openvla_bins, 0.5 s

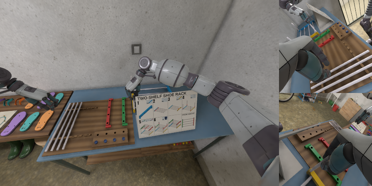R -45 31 708, -1 74 68, -84 36 -40, 0, tips 22 45 153, 24 73 154, 9 55 79. L -569 92 608, 0 73 68, -99 9 -9, 12, tips 21 -42 153, 29 -74 155, 6 -74 154. Base. Head -7 43. Camera 689, 0 -73 -69

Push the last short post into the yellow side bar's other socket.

128 132 132 128 128 128 0 128 128 128 128 128 128 128 128 128 128 128 128 128 128 128 25 128 128 128 128 128 128 128 128 128 128 128 128 128 128
